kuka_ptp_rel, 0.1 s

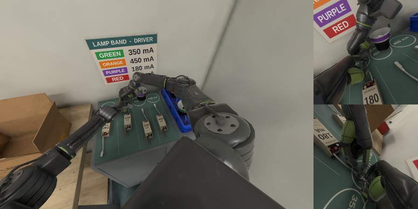R joints 63 47 -70 61 106 -52 -66, 603 -298 901, 16 -2 -99, 46 88 6, 0, tips 18 34 107, 19 54 108, 6 45 63, -10 43 56, -22 42 51. L joints 67 -10 -89 60 39 -40 58, 523 -243 904, 2 -29 -96, -85 51 -17, 0, tips 33 -78 95, 29 -110 121, 5 -40 64, -10 -38 59, -22 -37 54. Torso joints 477. Base. Head -47 47. Camera 76 -59 1446, 47 -50 -73, -73 -69 0

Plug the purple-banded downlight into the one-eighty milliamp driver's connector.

R: PTP_REL {A1 -0.01, A2 0.03, A3 0.01, A4 0.05, A5 -0.02, A6 0.01, A7 0.03}
R: GRIP(0.0)
L: PTP_REL {A1 0.01, A2 0.02, A3 -0.01, A4 0.05, A5 -0.03, A6 -0.02, A7 0.04}
